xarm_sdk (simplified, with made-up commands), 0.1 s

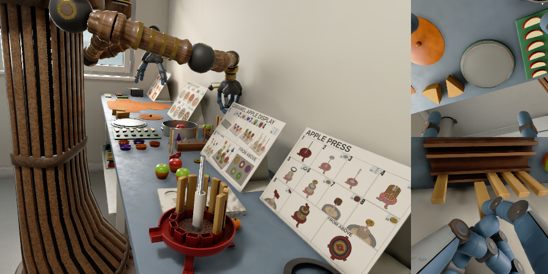R 683 321 188, 8 20 -98, 40 89 21, 0, tips 0 34 120, 18 0 181, -1 19 182, 18 0 147. L 216 602 286, 0 0 -100, 71 -71 0, 195, tips 0 110 179, 110 0 179, 0 -110 179, -110 0 179. Base. Camera 495 -1229 479, 5 96 -28, 100 -2 9
right.set_servo_cartesian([682.7, 321.3, 187.8, 167.7, -0.6, 155.9])
right.set_gripper_position(0)
right.move_thumb(0.0, 34.5, 120.4)
right.move_index(18.3, -0.3, 181.3)
right.move_middle(-0.7, 19.2, 181.6)
right.move_ring(18.0, 0.2, 147.4)
left.set_servo_cartesian([216.4, 601.5, 286.2, 179.8, -0.1, 44.9])
left.set_gripper_position(850)
left.move_thumb(0.0, 109.8, 178.8)
left.move_index(109.8, 0.0, 178.8)
left.move_middle(0.0, -109.8, 178.8)
left.move_ring(-109.8, 0.0, 178.8)
base.move(0.0, 0.0, 0.0)

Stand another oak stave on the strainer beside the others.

right.set_servo_cartesian([672.9, 310.5, 236.7, 167.9, -0.8, 156.0])
right.move_thumb(0.0, 34.4, 121.5)
right.move_index(10.7, 4.2, 177.8)
right.move_middle(4.9, 10.8, 177.9)
right.move_ring(18.4, 0.2, 146.3)
left.set_servo_cartesian([216.4, 601.6, 286.3, 179.8, -0.1, 44.9])
base.move(0.0, -0.1, 0.0)
